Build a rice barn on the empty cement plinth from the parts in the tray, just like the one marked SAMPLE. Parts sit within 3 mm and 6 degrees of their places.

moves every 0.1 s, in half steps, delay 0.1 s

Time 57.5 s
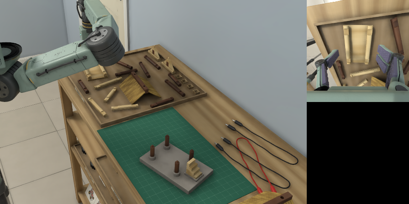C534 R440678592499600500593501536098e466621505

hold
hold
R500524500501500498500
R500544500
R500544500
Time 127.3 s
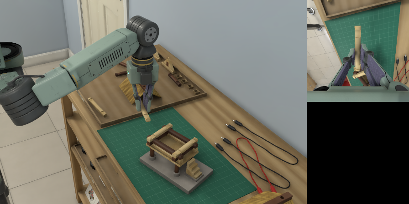C534 R496659482500600500595500533013e424624435

R542484406498462499500e493484502
R542484408499462497500e503496503
R542490413499462497500
R541496417498464499500
R533506429498470499500
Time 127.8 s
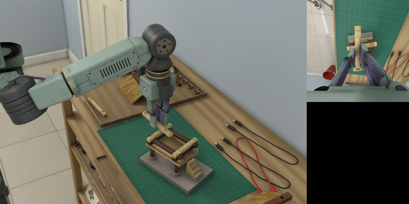C534 R507656458500600500578500563013e424624435

R525516449498478499500
R515520473498486499500
R507520490
R503512499
R500504500501500498500
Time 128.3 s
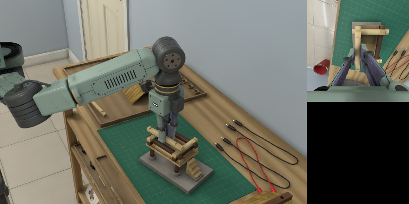C534 R512660448500600499568501573013e427627436

hold
hold
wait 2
R501500503
R501502503
hold
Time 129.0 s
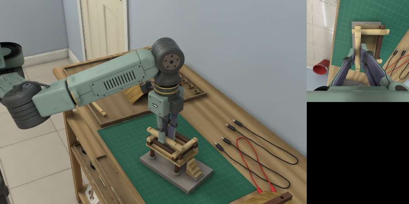C534 R512660448501600500568500573013e427627436

hold
hold
R500508500e498498499
R498516499e494494498
R498518499e494492498
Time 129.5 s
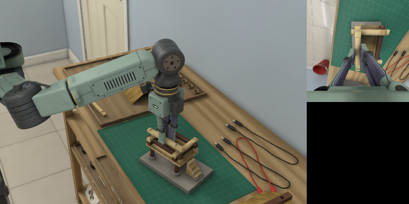C534 R512661448500600500568500573013e427627436

R500514500e492490499
R500512500
R500508500
R500506500
hold
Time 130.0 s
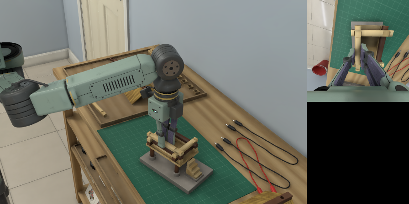C534 R512664448501600500568500573013e425626435

hold
R500504500499500502519
hold
R500504500500500500500
hold
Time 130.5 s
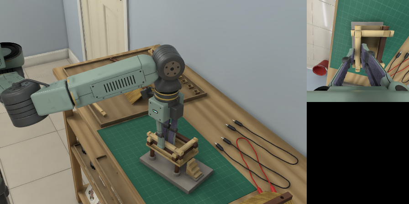C534 R512665448500600500568501573021e425626435

hold
hold
R500496500
R500484500
R499472502500500500490
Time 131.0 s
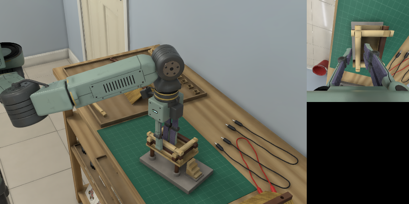C534 R512664448500600500568500573032e425626435

R488468517
R474468536500502500500
R454478559500504500500
R440490577500506500500
R432504590502508501500
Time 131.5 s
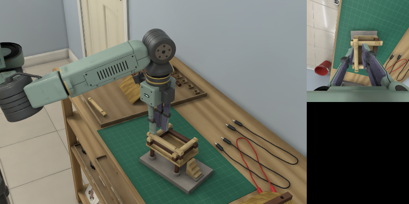C534 R504657458501600499569500572022e422622435

R431510591501508503500
R429514593501508503500
R429514593502508501500e474486496
R430514589502508501500e484488499
R429514593501508503500e499506496
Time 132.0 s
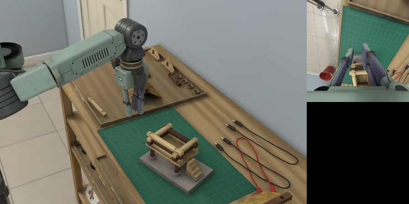C534 R486660481501600499575500567022e413619432

R431516591503506503500e513516498
R431518591504506501500e513504504
R430520593502508501500
R431524591502508501500
R434532588501508503500e540510513
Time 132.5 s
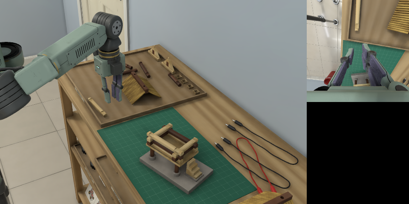C534 R467665506501600499579500561022e415618433

R442540578501506503500e548520513
R456548559502504501500
R471548539502504501500
R483538522
R493526508
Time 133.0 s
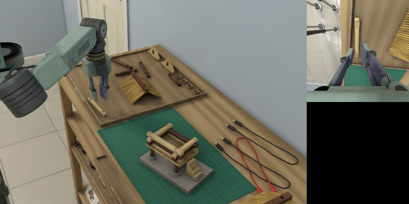C534 R455676521500600499582500558022e424620437

R499512502
hold
hold
hold
R504520501500502500510
R508538502
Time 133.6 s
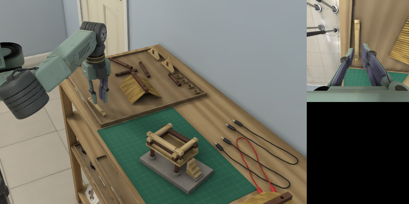C534 R455678522500600500582500558022e424621437

R505538504
R503526503
R500516500
R501512498
R500508500
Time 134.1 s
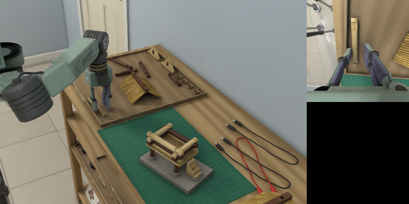C534 R456686523500600500582500557032e427623437

R500504500
R500502500
R500502500500500500468
hold
hold
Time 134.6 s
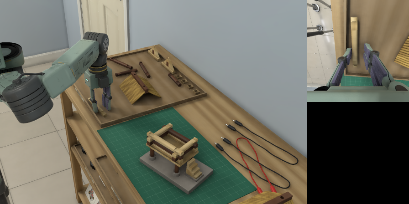C534 R456687522500600500582500557032e427624437

hold
hold
hold
hold
hold
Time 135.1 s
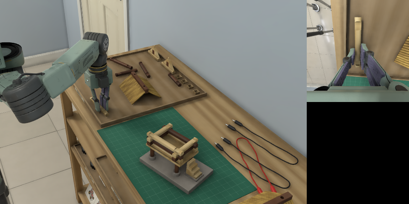C534 R456687523500600500582500557013e427624437

hold
hold
R503486497
R507470492
R526456477500498500500
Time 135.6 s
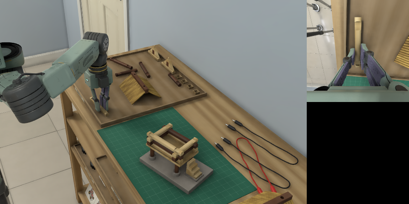C534 R456686522500600500582500557013e427624437

R547450458500494500500
R565450441500494500500
R572454431500494500500
R577458428500492500500e488502492
R578462426498492499500
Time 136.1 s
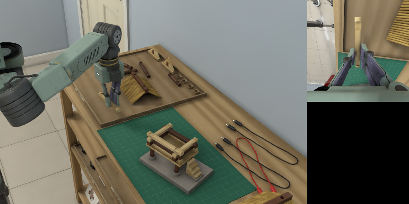C534 R469674510500600501580500560013e422625434

R581462425498494499500
R583462424499494497500
R580466427499492497500
R582464425496492499500
R582464425496494499500
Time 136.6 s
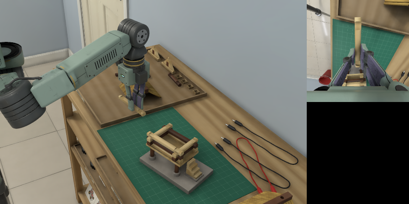C534 R490663490500600501576499566013e423625434

R580466427499494497500
R582468425499492497500
R582474425497492497500
R582482427497494497500
R574494431497494497500
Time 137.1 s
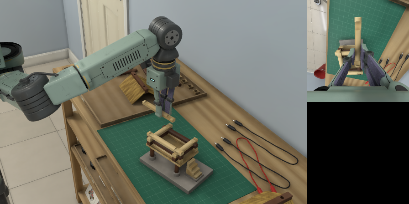C534 R512655470499600501571500570013e432624441

R559512447496494499500
R544526461
R525530481499498497500
R511526493
R502514501
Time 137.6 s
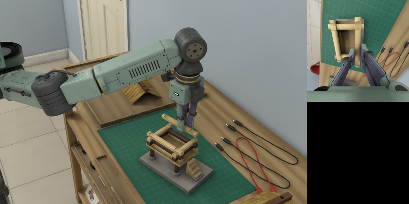C534 R525658458500600500568500573013e441626447

hold
hold
hold
R500508500
R502516501
R502518501
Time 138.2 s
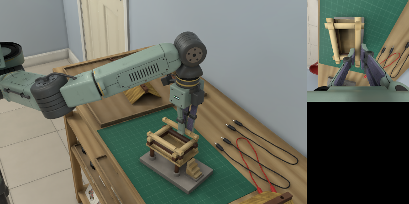C534 R526660458500600500568500573013e440627446

R500516500
R498514499
R500510500
hold
hold
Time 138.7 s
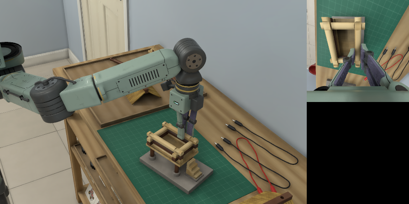C534 R526664458500600500568500573013e440629445

hold
R500502500498498499519
hold
R500502500500500500500
hold
hold
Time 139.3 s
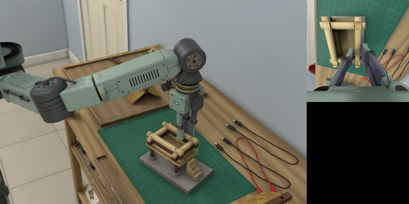C534 R526665458500600500568500574024e440629445

hold
R500492500
R500480500
R501470511500500500486
R499466529500502500500
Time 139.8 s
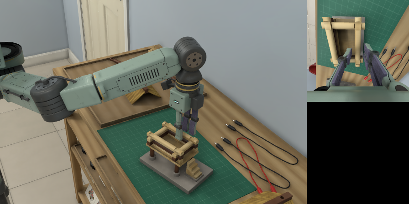C534 R526663458500600500568500574032e440628445

R499474556503506499500
R499486584503508497500
R499500602504510495500
R498508611506510495500
R497514615506510495500
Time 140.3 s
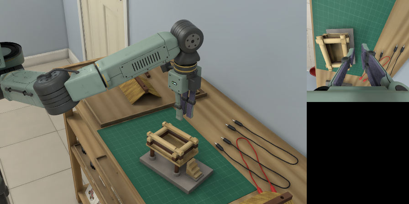C534 R526657475503600501572497570018e442625448

R500516613506512494500
R498516611506512494500
R498516613506510494500
R498516611506510495500
R498516611506510495500
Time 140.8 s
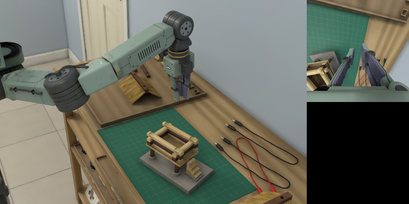C534 R525661505509599505578490562018e448627454

R500516613506512494500
R499514609506512494500
R498514611506510494500
R498516613504510493500
R499516615504510493500
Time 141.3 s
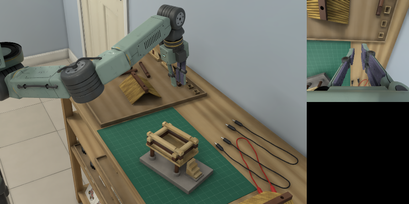C534 R525665535514599509583483553018e456627465

R498516611504512493500
R499520609504512493500
R498522604504510493500
R499526590504508495500
R499530569504508495500
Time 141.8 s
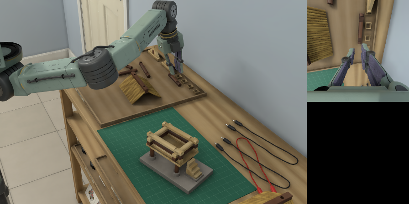C534 R524671564521597510587477543018e464627483

R501530544
R500524521
R500518506
hold
hold
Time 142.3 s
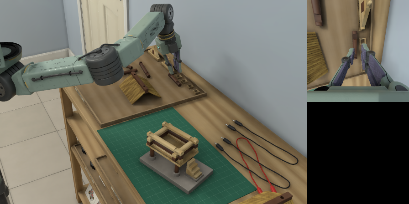C534 R524677575523597510588475540018e467629490

hold
hold
R500520500
R500536500501502498500
R500536500
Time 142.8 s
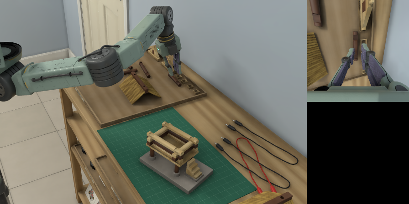C534 R524680575523597511588474540018e467630490

R500524500
R500518500
R501514498
R501508498
R500504500
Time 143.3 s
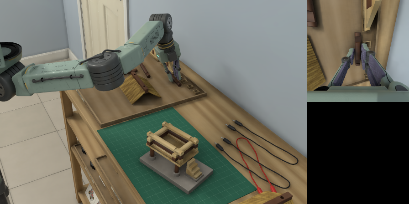C534 R524686575524597511588474539018e468633488

R494502498
R487502496
R487500494
R491502495499500504500
R500502500493500515500
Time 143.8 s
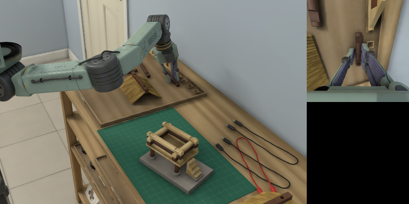C534 R522686574524596511588474539018e467633487

R506504502488500525500
R505506504486500531500
R503504503486500529500
R501500503491498520500
hold
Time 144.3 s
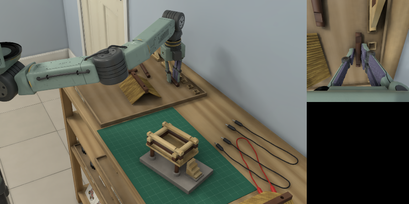C534 R523687575501600501591498541018e470634499

hold
R500500500501500498482
hold
hold
hold
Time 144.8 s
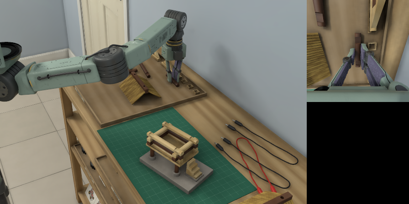C534 R523687575500600500591500541014e471634501

hold
hold
hold
hold
R501486498500502500500
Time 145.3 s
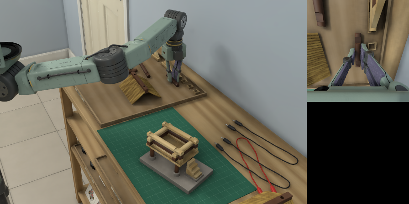C534 R523687575500600500591499541013e471634501

R500472494
R500454473500508500500
R502442448500516500500
R501444423499524502500
R502454406499526502500
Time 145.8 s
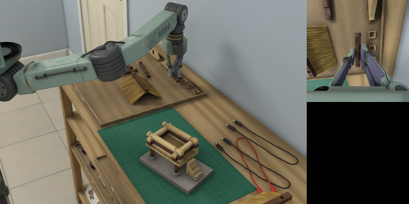C534 R523677567501600501594499533013e469630497

R503466398499528502500
R503470392500528500500
R502474389500528500500
R502478387499528502500
R504480390499528502500
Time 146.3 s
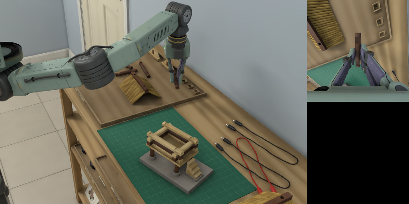C534 R524668539501600501600499508013e462624477

R503480392497528501500
R503480392497528501500
R504480390500528500500
R504480388500528500500
R502480389500528500500
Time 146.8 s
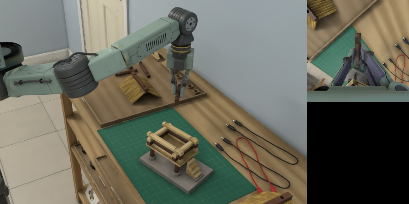C534 R525663510501600501598500482013e452622462

R502480389498528499500
R504480390498528499500
R503480392499528502500
R503480392499528502500
R504482390498528499500
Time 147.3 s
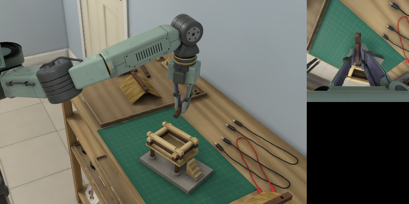C534 R525657480500600501590500457013e443620452

R504484390498528499500
R502486394500528500500
R502492400500526500500
R503504419498520499500
R502514440498516499500
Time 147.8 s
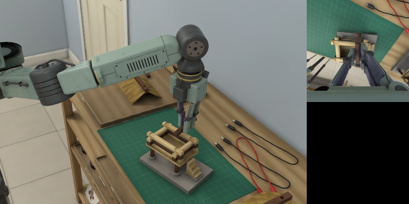C534 R526654452500600501577501436013e440620449

R502518467498508499500
R500518485
R501512498
R500504500
hold
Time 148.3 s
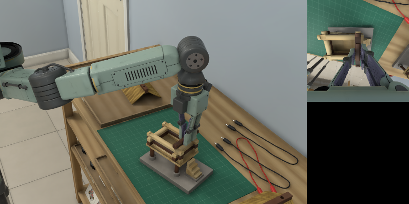C534 R526658446500600500573500432013e439622447

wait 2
R500508500
R500516500
R500520500
R500518500500502500500
R500514500
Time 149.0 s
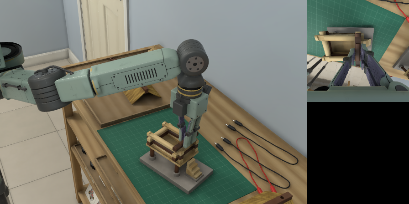C534 R526660446500600500574500432013e439623446

R502510501
hold
R500502500
hold
hold
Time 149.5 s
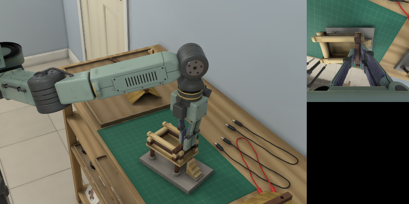C534 R526662446500600500573500432013e439624446

R500502500500500500510
R500502500500500500505
hold
hold
R500498500
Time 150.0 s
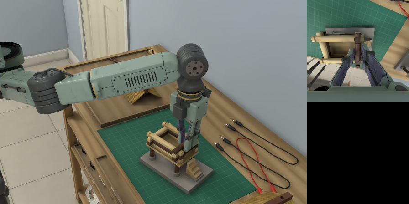C534 R526663446500600500573500432018e438624445

R500486500
R499472504500500500514
R494466519
R488468538500502500500
R477478566500504500500
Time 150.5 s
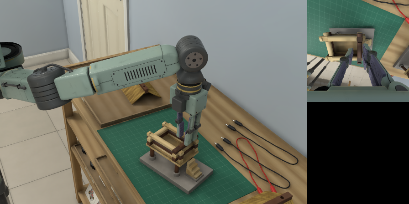C534 R525657449501600500573500432029e439621447

R468492586500506500500
R462502599500506500500
R461508603501506503500e492504491
R462512606501508503500e499510496
R464514606502508501500
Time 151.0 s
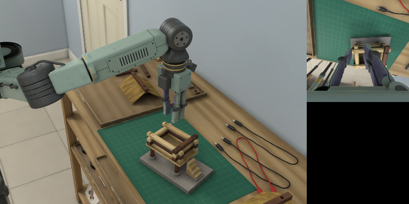C534 R516656473500600499569499428032e434619444

R462514606502508501500
R462514606502508501500
R462514606502506501500
R462514606502506501500
R462514606502508501500
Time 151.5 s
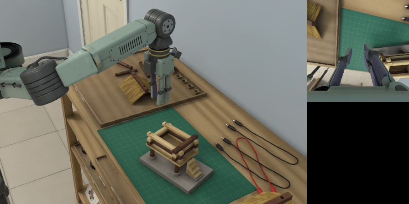C534 R506660501501600499564499423032e436617446

R462514606502508501500
R462514606501506503500e542514532
R462514606501506503500e547520536
R462516606502508501500e543506543
R463514604500508500500e539496550
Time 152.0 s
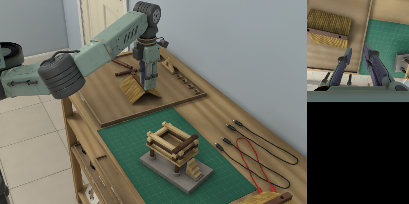C534 R496664529500600500559500419032e444618455

R462512607500506500500e549516556
R462514606502506501500e550520560
R463514602502508501500
R463514602500508500500
R462514606500506500500
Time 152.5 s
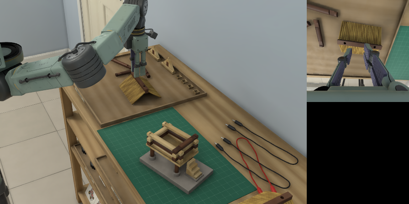C534 R486667557500600499553500415032e456619470

R463516604502506501500e540522578
R464518600503506499500e540532580
R466524594503506499500
R472528575500506500500
R481530553500504500500
